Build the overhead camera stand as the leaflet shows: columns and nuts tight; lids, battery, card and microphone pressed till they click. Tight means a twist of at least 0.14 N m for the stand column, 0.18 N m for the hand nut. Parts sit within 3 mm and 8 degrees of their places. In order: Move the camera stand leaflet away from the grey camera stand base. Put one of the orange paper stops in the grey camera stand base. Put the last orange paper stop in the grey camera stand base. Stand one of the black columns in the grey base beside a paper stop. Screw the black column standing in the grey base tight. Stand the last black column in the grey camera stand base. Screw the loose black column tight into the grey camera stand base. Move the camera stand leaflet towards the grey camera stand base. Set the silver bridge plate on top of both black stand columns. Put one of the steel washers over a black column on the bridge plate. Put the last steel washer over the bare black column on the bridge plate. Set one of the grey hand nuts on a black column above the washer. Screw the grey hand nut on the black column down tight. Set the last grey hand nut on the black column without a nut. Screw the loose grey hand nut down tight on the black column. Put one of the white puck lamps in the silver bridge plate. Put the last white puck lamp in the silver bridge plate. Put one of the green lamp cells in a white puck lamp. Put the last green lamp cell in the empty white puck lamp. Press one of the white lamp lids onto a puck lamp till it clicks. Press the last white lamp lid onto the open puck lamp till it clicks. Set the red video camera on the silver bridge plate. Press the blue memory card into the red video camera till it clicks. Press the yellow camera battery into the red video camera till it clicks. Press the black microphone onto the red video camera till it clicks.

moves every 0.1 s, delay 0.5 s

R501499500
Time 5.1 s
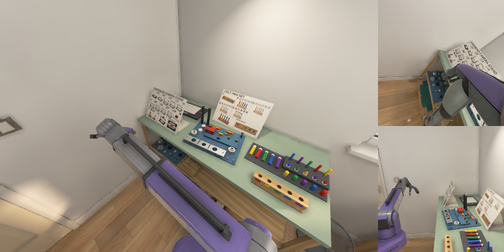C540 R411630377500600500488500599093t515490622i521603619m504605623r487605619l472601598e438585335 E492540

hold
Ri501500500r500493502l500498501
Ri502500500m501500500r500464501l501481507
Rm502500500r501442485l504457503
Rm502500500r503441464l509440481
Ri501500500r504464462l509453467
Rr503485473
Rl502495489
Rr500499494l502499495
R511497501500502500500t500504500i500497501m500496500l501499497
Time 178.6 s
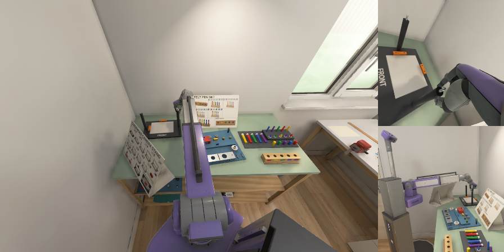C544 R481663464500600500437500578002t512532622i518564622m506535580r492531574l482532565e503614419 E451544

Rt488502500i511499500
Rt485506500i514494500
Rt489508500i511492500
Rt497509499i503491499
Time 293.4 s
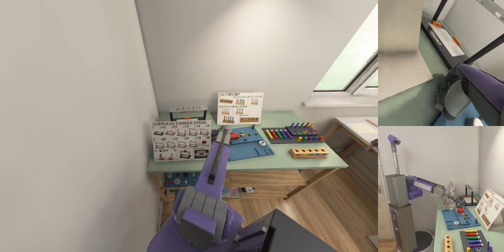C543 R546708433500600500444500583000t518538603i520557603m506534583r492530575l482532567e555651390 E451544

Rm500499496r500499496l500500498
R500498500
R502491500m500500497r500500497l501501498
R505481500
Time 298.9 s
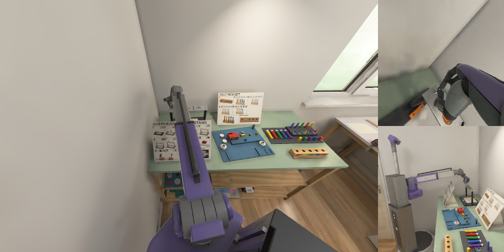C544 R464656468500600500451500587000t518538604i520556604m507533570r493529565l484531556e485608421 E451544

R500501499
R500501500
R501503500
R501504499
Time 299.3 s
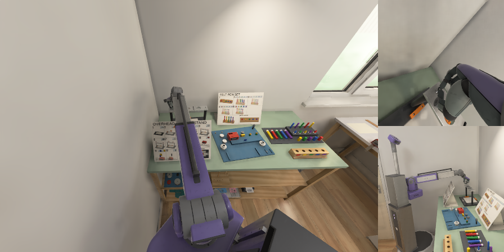C544 R464658468500600500451500587000t518538604i520556604m507533570r493529565l484531556e486610421 E451544

R500504499
R500504499
hold
Rt500503498i500494496r499500498
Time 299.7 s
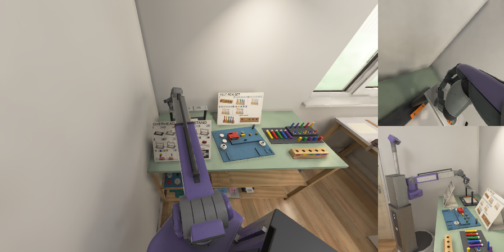C544 R464659468500600500451500587000t518538604i520556604m507533570r493529565l484531556e485611421 E451544

hold
hold
Rt500502499i501496498r500500499
Rt500501500i500499500
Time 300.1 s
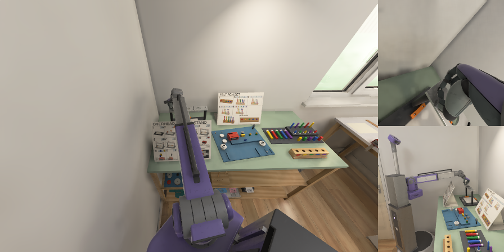C544 R464661468500600500451500587000t518538604i520556604m507533570r493529565l484531556e485612421 E451544

Rt500499500i500501500r501500500
Rr500501500
Rt500498500i500501500r499500500
Rt500498500i500501501r499500500
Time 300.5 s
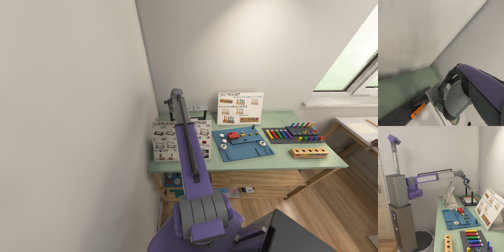C544 R464661468500600500451500587000t518537604i519556603m507533570r492529564l483531556e486613421 E451544

Rt500496500i499504501
Rt500495501i499507501m500500503r500500503l500500502
Rt500497500i499505501m500501510r500501505l499500508
Rm500501507r500501505l499500506
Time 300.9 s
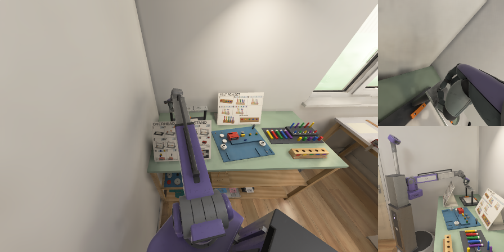C544 R464661468500600500451500587000t518536604i519558604m507533570r492529565l484531556e486613421 E451544

R501495499m499503510l499501509
R503482498r499501503l500501505
R510470496m500502507r499501503l500501504
R527472489m500501503r499501503
R544484483500501500500m500501502r500501503l500501502
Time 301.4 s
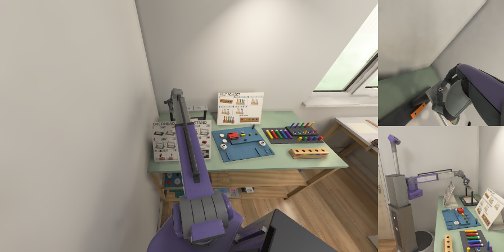C544 R464661468500600500451500587002t518532604i518564605m507533574r492529568l483531559e486613421 E451544

R554497479m500501501r500501503l500501502
R556506479
R555512479m500500501
R554514480r500500501l501500502
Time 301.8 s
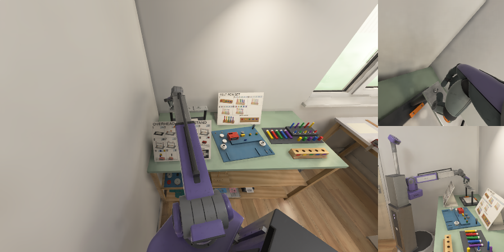C544 R466655467500600500451500587003t518532604i518564605m506535584r492530574l482532566e487607420 E451544

R554515479
R554515479
R554515479
R554516479
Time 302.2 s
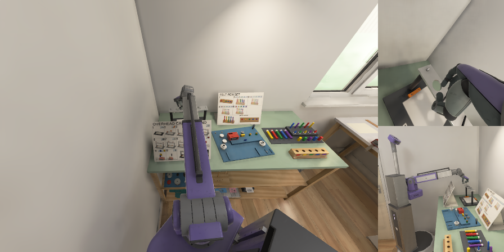C544 R485652460500600500452499588004t518532604i518564605m507536586r491532577l481533569e504606412 E451544

R554515479499501499500
R554515480
R553515480
R554515480
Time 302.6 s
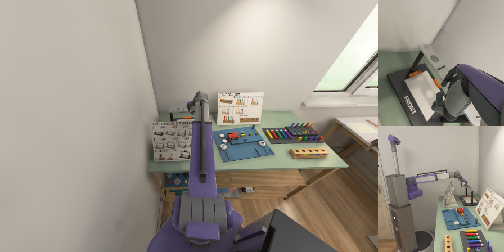C543 R505653454500600501452499587003t518532604i518564605m507536587r491532579l482533570e520605406 E451544

R554515479
R554516479500501500500
R553515480
R553515479
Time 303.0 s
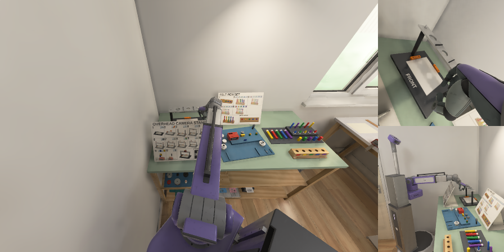C543 R527659446500600500452500588003t518532604i518564605m507536587r491532579l482533570e538610399 E451544

R553515480
R553515480
R553515480
R553515480
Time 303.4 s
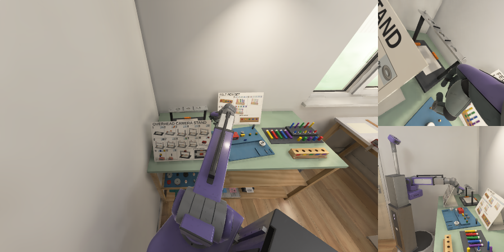C543 R549666438499600500453500588003t518532604i518564605m507536587r491532579l482533570e556616392 E451544

R553515480500501499500
R553515479
R552515479
R553515480
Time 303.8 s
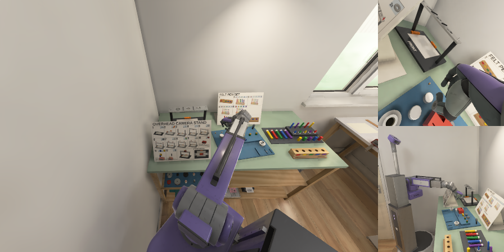C543 R571672430499600500453499588003t518532604i518564605m507536587r491532579l482533570e575622386 E451544

R553515480
R553515480
R553515479499501499500
R552515480
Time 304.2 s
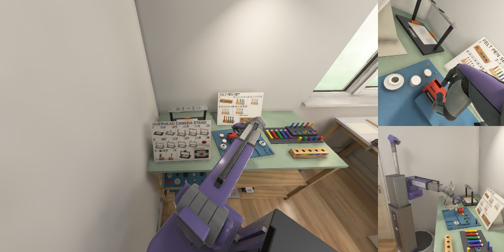C543 R593679422499600501454499589003t518532604i518564605m507536587r491532579l482533570e594627379 E451544

R552515480
R551515481
R548514482
R542513484
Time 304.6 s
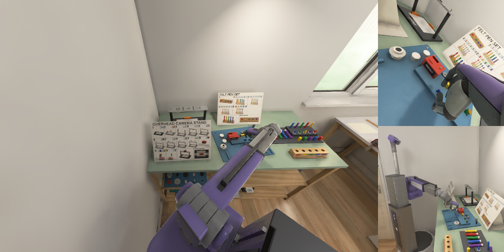C543 R616686413499600501454499589003t518532604i518564605m507536587r491532579l482533570e614633374 E451544

R529512488
R516511493
R505506498
hold
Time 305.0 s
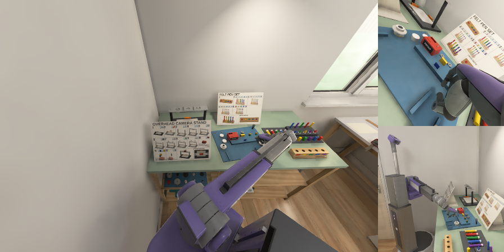C543 R637692405499600500454500589003t518532604i518564605m507536587r491532579l482533570e633639368 E451544

hold
hold
hold
hold
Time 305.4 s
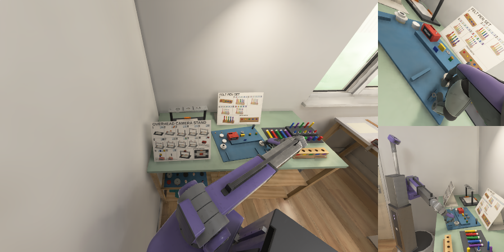C543 R651698400499600500454500589003t518532604i518564605m507536587r491532579l482533570e646644364 E451544

R497499500
hold
hold
hold
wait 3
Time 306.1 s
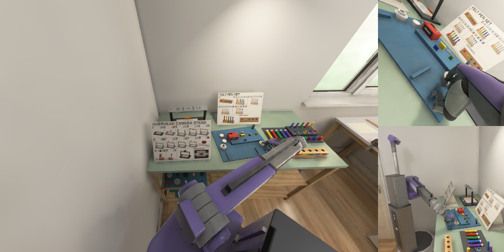C543 R651698400500600500454500589003t518532604i518564605m507536587r491532579l482533570e646644364 E451544

R499504499t499501500i500499499
R499509498
R499510498t500501500
R498509499
R498507500
R499505500
hold
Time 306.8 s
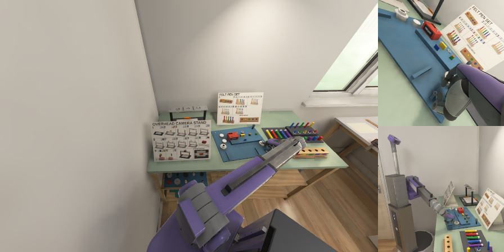C543 R651700400500600500454500589003t517532604i518564605m507536587r491532579l482533570e646645364 E451544

hold
R499500499
Ri500500501
R499501500
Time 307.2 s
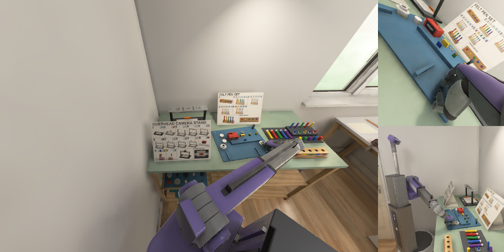C543 R651704400500600500454500589002t517533604i518563604m507536587r491532579l482533570e646648364 E451544

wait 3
Rt500503500i500497500
Rt500505500i500496500
hold
Ri501496499
Ri501496499
Rt500501500i501496499
Rt500498500i500499500
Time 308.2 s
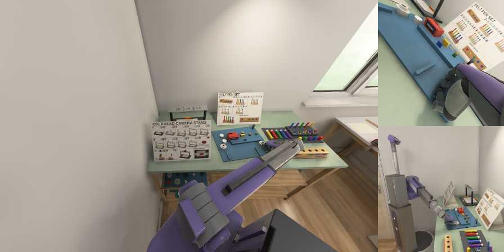C543 R651704400500600500454500589001t518533604i518562604m506536587r491532579l482533570e646649364 E451544

Rt500501498i500497498m500499497r500499497l501499498
Rt500503498i500496498m500498496r500499496l501499496
Rm500498496r500499496
R499501500i501496498m500498496r500499496l502499496
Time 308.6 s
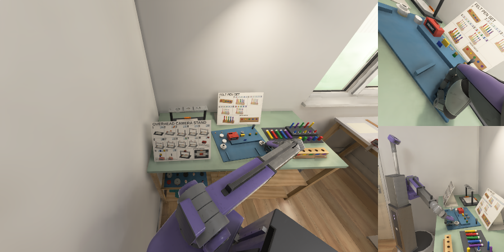C543 R651704400500600500454500589000t518538604i519557603m506536587r491532579l482533570e646649364 E451544

R499501500t501504498m500498496r500499496l502500496
Rm500499496r500499496l501500496
Rm500499496r500499496l501499496
Rm500499496r500499496l500499496
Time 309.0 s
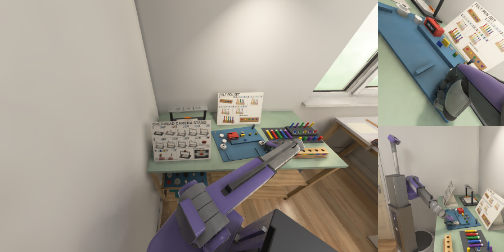C543 R651704400500600500454500589000t518537603i519557603m507535584r492531576l483532567e646649364 E451544

Rm500499496r500499496
Rm500499496r500499496l500500498
R498498500m500500496r500500496l500501498
R496492502
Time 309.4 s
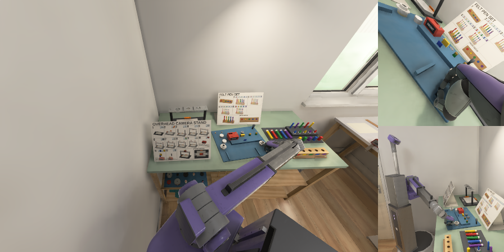C543 R651704400500600500454500589000t518538603i519557603m507533579r492530572l484531562e646649364 E451544

R492485505t500504498i501495498m500500497r500500497
R480480513500501500500
R468480520m500501498r500500497
R460479526500501500500
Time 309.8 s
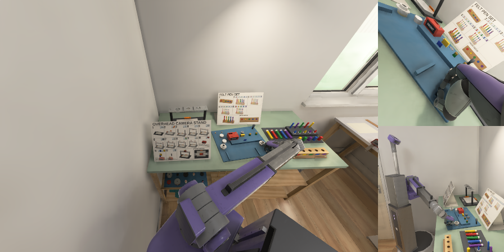C543 R651704400500600500454500589000t518538603i519557603m507532574r492528567l483530558e646649364 E451544

R458479528500502500500
R456479529
R456479529501501500500
R455479529501501500500
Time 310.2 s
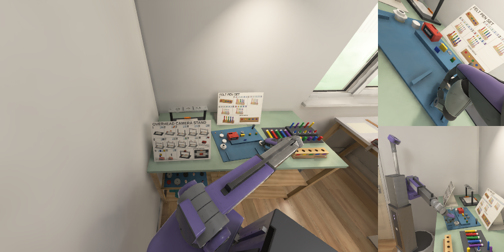C543 R646698404500600500455500589000t518538604i520557604m507532571r492528565l483531556e642645366 E451544

R456480529500502500500
R455479530
R456478530
R455479529501501501500
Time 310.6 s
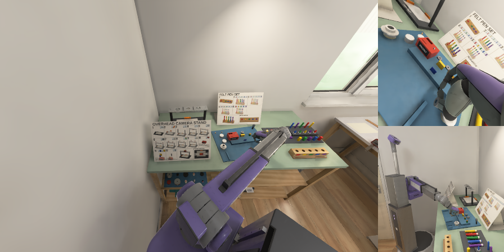C543 R629690415500600499457501590000t518538604i520557604m507533570r492529564l483531556e627637375 E451544

R456479529501502500500
R456479528
R456479529500501500500
R457480529501502501500
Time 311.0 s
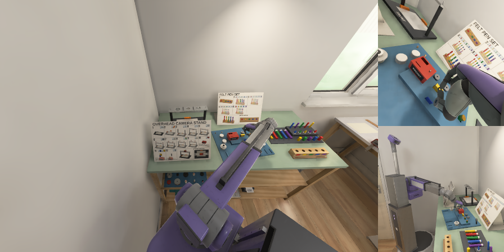C543 R611682427500600499459501591000t518538604i520557604m507533570r492529564l483531556e610630384 E451544

R456480529
R455479529501501500500
R456478529500501500500
R456479529500502500500
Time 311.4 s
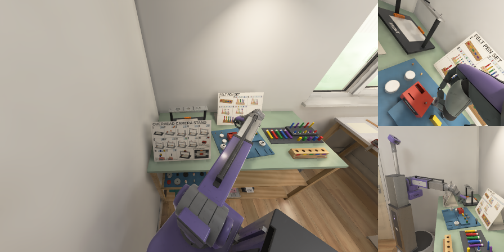C543 R593673439501600499460501592000t518538604i520557604m507533570r492529564l483531556e594623393 E451544

R456479529
R456479529
R456479529501501501500
R457479528501502501500
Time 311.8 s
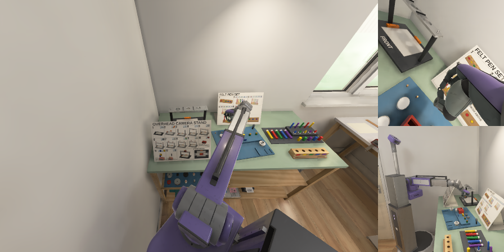C543 R575665451500600500462500593000t518538604i520557604m507533570r492529564l483531556e579616403 E451544

R457480527
R460481526500501500500
R465484523500501500500
R476493516
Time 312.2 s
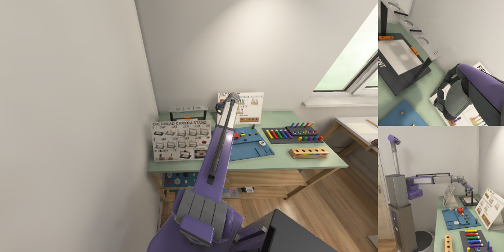C543 R557657463500600499464501593000t518538604i520557604m507533570r492529564l483531556e563609414 E451544

R485500509
R493502503
R497500500501500500500
hold
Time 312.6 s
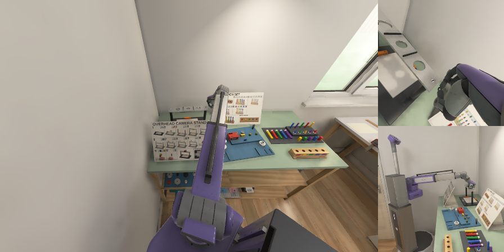C543 R541649474500600499466501594000t518538604i520557604m507533570r492529564l483531556e549602424 E451544

hold
hold
hold
R500500499
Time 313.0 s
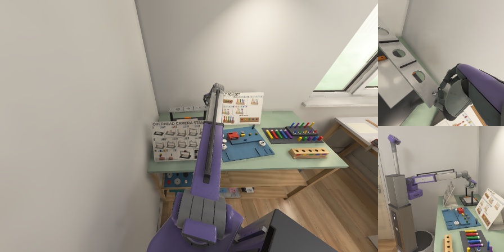C543 R535649478500600499466501594000t518538604i520557604m507533570r492529564l483531556e543601429 E451544

R501500498
hold
hold
hold
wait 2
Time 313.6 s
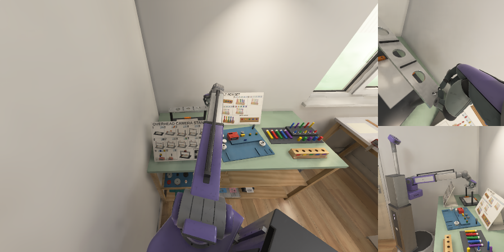C543 R535649478500600500467500594000t518538604i520557604m507533570r492529564l483531556e542601428 E451544

hold
R500500499
R500502499
R499504499
R499505499
R499505499
R500504499
R500502499
R500501499
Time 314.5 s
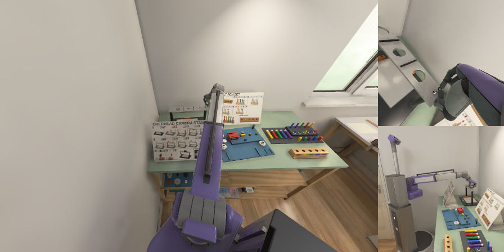C543 R536650478500600500466500594000t518538604i520557604m507533570r492529564l483531556e543602428 E451544

R500501499
R499501499
R499502500
R499503500i500495496
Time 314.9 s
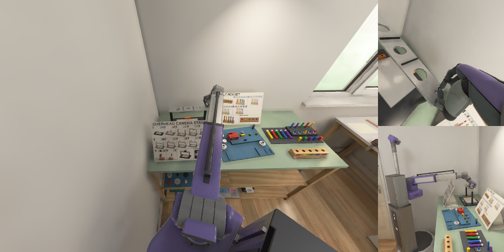C543 R535652477500600500466500594000t518538604i520557604m507533570r492529564l483531556e543604428 E451544

R500504499
R500504499
R500503499
R500502499
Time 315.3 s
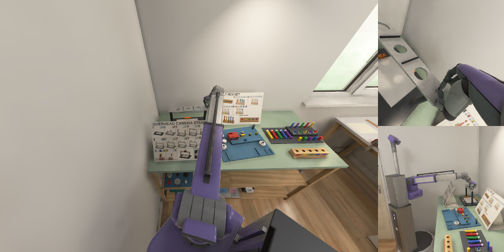C543 R535653477500600500466500594000t518538604i520557604m507533570r492529564l483531556e543605428 E451544

hold
hold
Ri501496498
Rt500502499i500498500r500500499
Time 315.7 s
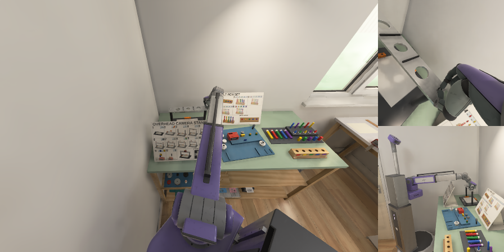C543 R535655478500600500466500594000t518537604i519556603m507533570r492529564l483531556e543606428 E451544

Rt500499500i500501500r500500501l500500501
Rr499500500l500500499
Rr500500499l500500499
Rt500498500i500501500r500500499l501500500
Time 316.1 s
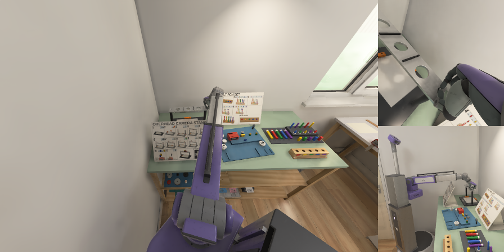C543 R535655478500600500466500594000t518537604i519556602m507533570r492529564l483531556e543607428 E451544

R499499499t500498500i499502500l500500501
Rt500495500i499506501m500500502r500500501l500500502
Rt500497500i499505502m500500506r500500505l500499505
Rm500500509r499501509l500500506
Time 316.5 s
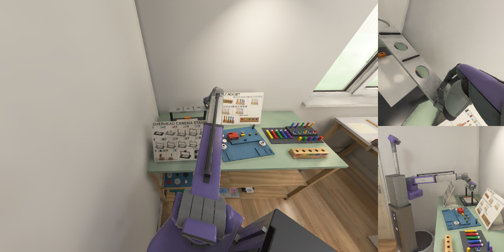C543 R536655478500600500467500594000t518537604i519557603m507533570r492528565l483531556e543607428 E451544

Rm500502507l500501507
R500494499m500501504r499502507l500501507
R500485499m500501503r500502505l499501507
R500479499m500501503r500501503l499501504
R499476500m500501503r500501501l500501502
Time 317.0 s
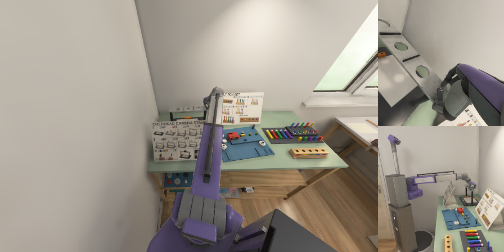C543 R535655477500600500466500594000t518532604i518562604m507533572r492528566l483531558e543607428 E451544

R499482499m499501503l500501503
R500491499m499501503l500500502
R500497499m500501503
Rm500501503
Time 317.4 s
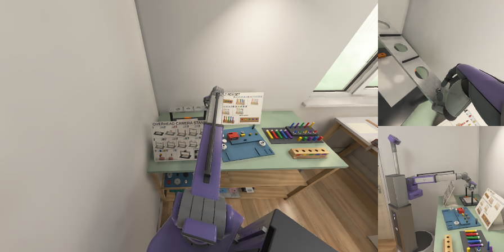C543 R535653477500600500466500594001t518532604i518563605m507534580r491530576l482532567e543605428 E451544

hold
Ri500501501
Rt500496504i499506506m500501501
Rt500486512i497519514
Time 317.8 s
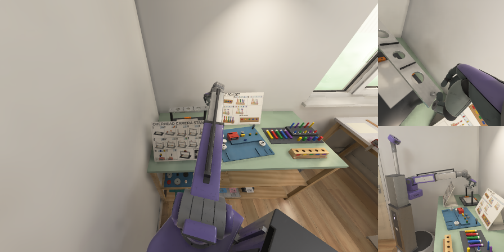C543 R535646477500600500467500594002t518532604i518563605m506535583r491531578l482532570e543599428 E451544

Rt500471517i497531514
Rt499466513i499531507
Ri501518500
Rt499485500i500509497
Rt499494499i500504499
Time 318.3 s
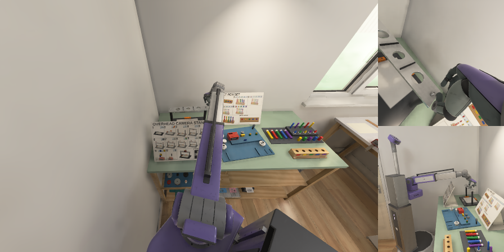C543 R535646477500600500466500594007t518530607i517567609m506536587r491531578l482532570e543599428 E451544

Rt498497499
R501497499500499500500t498502500i500499501
R506488497500494500500t499506500i500495502
R513483493500488500500t500509500i500492502
